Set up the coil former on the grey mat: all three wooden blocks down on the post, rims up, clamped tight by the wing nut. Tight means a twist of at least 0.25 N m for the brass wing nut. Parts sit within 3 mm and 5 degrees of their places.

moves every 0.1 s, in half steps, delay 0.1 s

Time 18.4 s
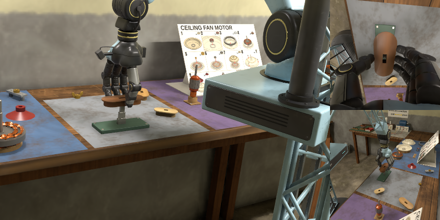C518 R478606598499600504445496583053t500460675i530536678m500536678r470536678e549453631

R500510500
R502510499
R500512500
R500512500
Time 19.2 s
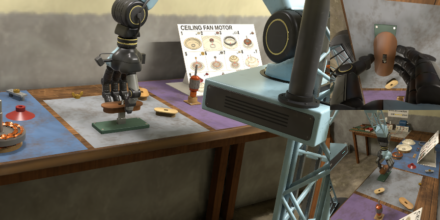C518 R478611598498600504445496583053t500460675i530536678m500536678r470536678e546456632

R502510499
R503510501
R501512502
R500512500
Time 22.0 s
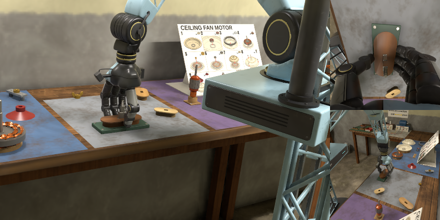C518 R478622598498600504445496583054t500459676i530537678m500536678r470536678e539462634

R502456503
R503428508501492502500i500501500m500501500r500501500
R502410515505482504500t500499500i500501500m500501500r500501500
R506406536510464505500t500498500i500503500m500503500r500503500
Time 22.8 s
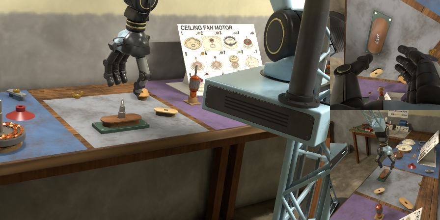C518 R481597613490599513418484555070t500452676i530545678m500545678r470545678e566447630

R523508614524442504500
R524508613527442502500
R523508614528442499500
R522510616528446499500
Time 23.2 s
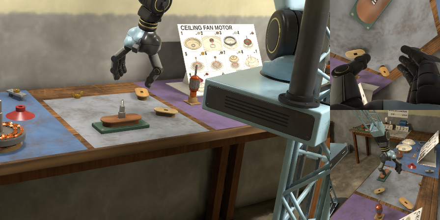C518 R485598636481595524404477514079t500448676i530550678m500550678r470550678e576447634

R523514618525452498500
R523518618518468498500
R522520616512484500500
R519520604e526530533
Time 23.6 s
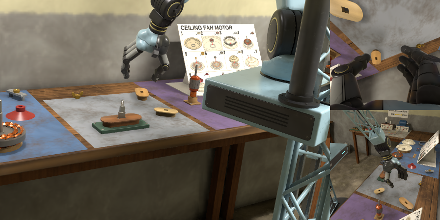C518 R490601660475592531404479482079t500447676i530550678m500550678r470550678e583450638

R517518589e523530533
R511516566
R507510545
R504504521
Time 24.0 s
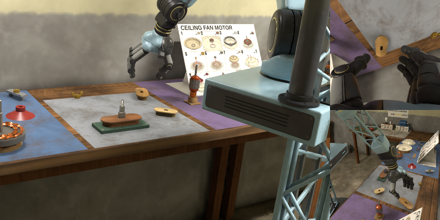C518 R493605677474591531404479481079t500447676i530550678m500550678r470550678e586455644

hold
hold
hold
R500500500
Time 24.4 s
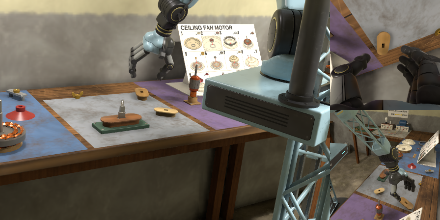C518 R493605679474591532404479481079t500447676i530550678m500550678r470550678e586455644

hold
hold
R496510505494500494500t500504500i500497500m500497500r500496500
R494518509487500491500t500505500i500495500m500495500r500495500
R490524506487500491500t500505500r500495500e522556550
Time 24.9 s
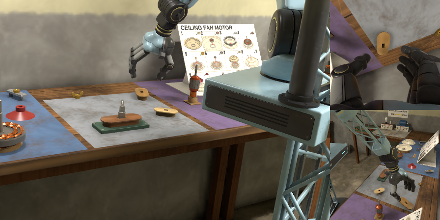C518 R493606679476592530404481482077t500449676i530549678m500549678r470548678e585457646

R492518503490500492500t500505500i500495500m500495500r500495500e558586572
R498508504492500495500t500505500i500495500m500495500r500495500e576600575
R498504504t500505500i500495500m500495500r500495500e570592562
R497502502497500499500t500505500i500495500m500495500r500495500e560586549
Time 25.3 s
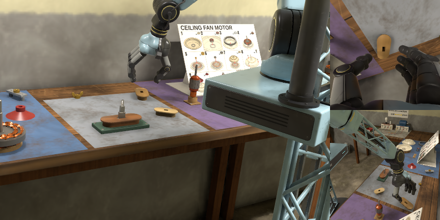C518 R492609680481595523403484483065t500454676i530543678m500543678r470542678e598475659

R497502502t500505500i500495500m500495500r500495500e541568535
R499500503t500505500i500495500m500495500r500495500e523536518
Rt500505500i500495500m500495500r500495500e508510505
Rt500505500i500495500m500495500r500495500
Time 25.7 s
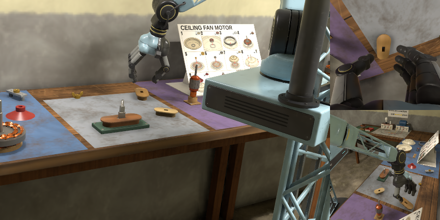C518 R492609681481596522403485483055t500459676i530537678m500537678r470537678e604484664

Rt500505500i500495500m500495500r500495500
Rt500505500i500495500m500495500r500495500
Rt500505500i500495500m500495500r500495500
Rt500505500i500495500m500495500r500495500
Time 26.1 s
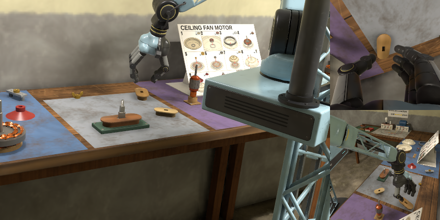C518 R491609681481596522403485483043t500465676i530531678m500531678r470531678e604484664

Rt500505500i500495500m500495500r500495500
Rt500498500i500504500m500504500r500504500
Rt500493500i500509500m500509500r500509500
R501500497t500489500i500512500m500512500r500513500
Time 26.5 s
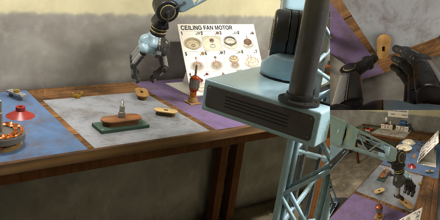C518 R491609681481596522403485483039t500468676i530530678m500530678r470529678e604484664

Rt500488500i500512500m500512500r500513500
R502502499t500488500i500512500m500512500r500512500
R500504500t500488500i500512500m500512500r500512500
R500504500t500491500r500508500
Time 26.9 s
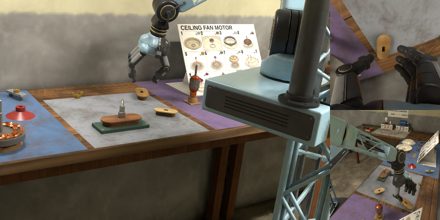C518 R492610681481596522403485483066t500455676i530544678m500544678r470544678e604484664

R500504500
hold
R500502500
hold
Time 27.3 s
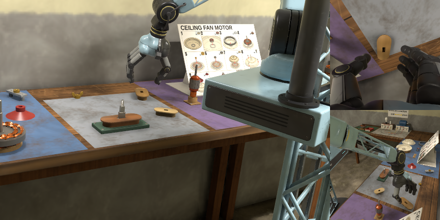C518 R492610681481596522403485483079t500448676i530550678m500550678r470550678e604485664

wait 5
Rt500502500i500498500m500498500r500498500
R500502500t500505500i500495500m500495500r500495500
hold
Rt500505500i500495500m500495500r500495500
Rt500505500i500495500m500495500r500495500
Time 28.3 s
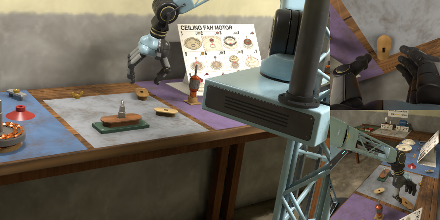C518 R492611681481596522403485483071t500452676i530546678m500546678r470546678e604485664

Rt500505500i500495500m500495500r500495500
Rt500505500i500495500m500495500r500495500
Rt500499500i500501500m500501500r500501500
R499498498t500495500i500506500m500506500r500506500
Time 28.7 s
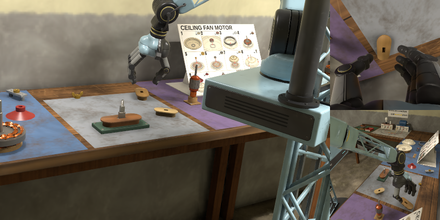C518 R492611681481596522403485483061t500456676i530541678m500541678r470541678e604485664

Rt500491500i500509500m500510500r500510500
R501498497
R502500499499500498500m500504500
hold
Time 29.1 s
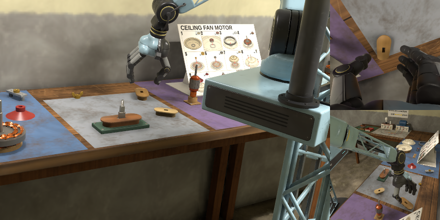C518 R492610680481596522403485483078t500449676i530549678m500550678r470550678e604485664

Ri500501500
hold
hold
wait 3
R499498498497512502500
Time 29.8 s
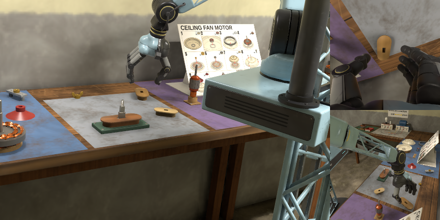C518 R492611680482596522403485483079t500448676i530550678m500550678r470550678e603485664

R499498498495524503500
R498498501492538505500
R498500501488548508500e495506503
R499500503485558507500
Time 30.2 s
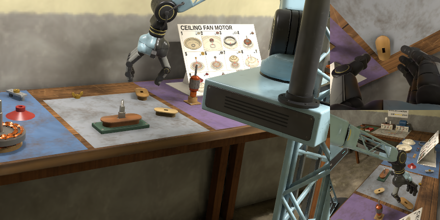C518 R491610680483596521402481508079t500448676i530550678m500550678r470551678e602485664

R499500503485562507500
R497500502487564506500
R497500502487562506500
R497500502487562506500e489502502
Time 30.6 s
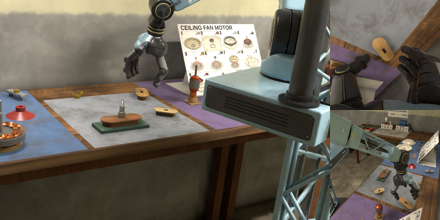C518 R491610681487598518417479552079t500448676i530550678m500550678r470551678e599484664

R499500503487564506500
R499500503487564506500
R499500503489564505500
R498500501489564502500
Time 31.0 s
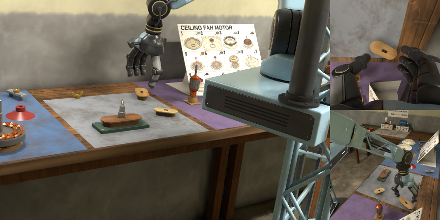C518 R491611681490598514450483585079t500448676i530550678m500550678r470551678e597484664

R497498502489564502500
R497498502490564504500
R499500503490564504500
R499500503491564501500
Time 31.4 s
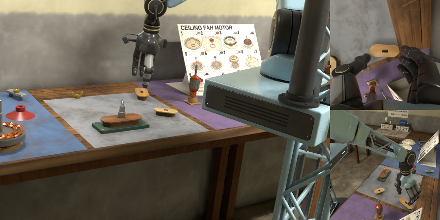C518 R491610682493599511494489599079t500448676i530550678m500550678r470551678e593482663

R498500504491566501500
R497500502493566500500
R499500503493564500500
R497500502493564500500
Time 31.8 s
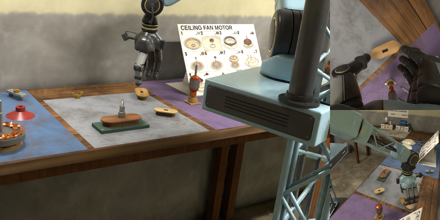C518 R490611682497600507540495591079t500448676i530550678m500550678r470551678e589480662

R499500503494564499500
R499498503494564499500
R498498501496564498500
R499500503496566498500
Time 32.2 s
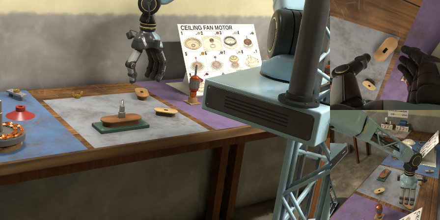C518 R490610683500600503577498563079t500448676i530550678m500550678r470551678e585477660

R498500504496564498500
R498500504496558498500
R499500503498548497500
R498500501498536497500
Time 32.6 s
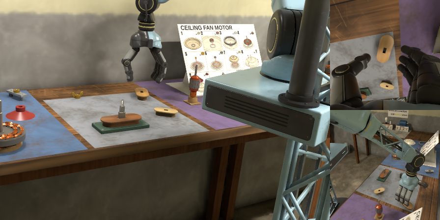C518 R490611683502600500596498526079t500448676i530550678m500550678r470551678e580475659

R498500501499524498500
R501500502499512498500
hold
R499500498500500500500
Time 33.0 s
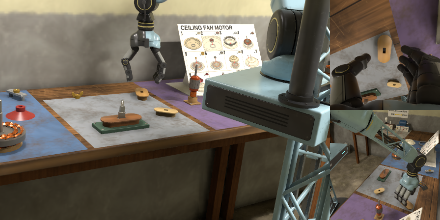C518 R490611683503600499599497515079t500448676i530550678m500550678r470551678e579475658

hold
hold
hold
R502506499t500503500i500497500m500497500r500497500
R502514499t500505500i500495500m500495500r500495500
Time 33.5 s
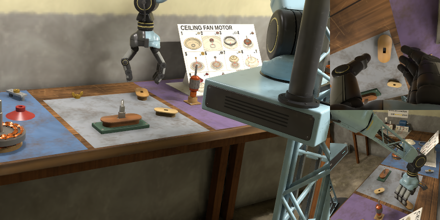C518 R490611683503600499599497515079t500448676i530550678m500550678r470551678e579475659

R499524498
R497532499503500501500t500505500i500495500m500495500r500495500
R500536500t500505500i500495500m500495500r500495500
R502538499503500501500t500505500i500495500m500495500r500495500
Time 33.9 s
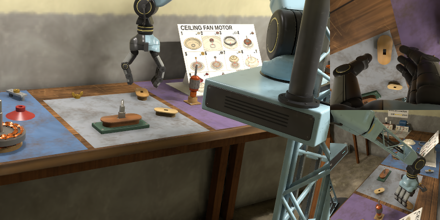C518 R489616683503600500599497515069t500453676i530544678m500545678r470545678e577478660

R503534501t500505500i500495500m500495500r500495500
R500530500t500505500i500495500m500495500r500495500
R500522500t500505500i500494500m500494500r500495500
R500514500t500505500i500494500m500494500r500494500
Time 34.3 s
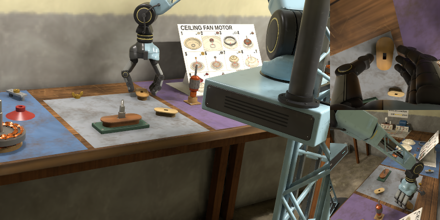C518 R490623683503600501599497515057t500458676i530539678m500539678r470539678e575481662

R500506500t500506500i500494500m500494500r500494500
Rt500506500i500494500m500494500r500494500
Rt500506500i500494500m500494500r500494500
Rt500502499i500499499m500499499r500499499
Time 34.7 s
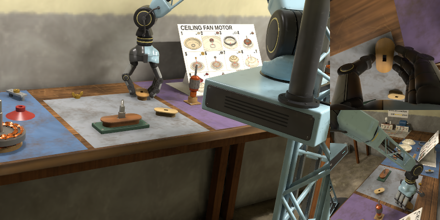C518 R490624683503600501599497515047t500463677i530532679m500533679r470533679e575482662

Rt500506498i500497499m500497499r500498499
Rt500510497i500496498m500495498r500496498
Rt500513497i500494499m500494499r500494499
hold
R500496500i500494499
